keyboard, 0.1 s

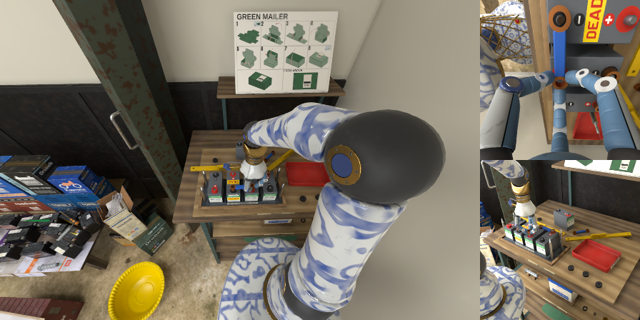R 47 563 378, 1 100 -1, 46 1 89, 17, tips 0 -16 146, 14 8 146, -14 8 146. Base. Camera 1549, 0 74 67, 100 0 0

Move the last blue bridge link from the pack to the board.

> r2 x15
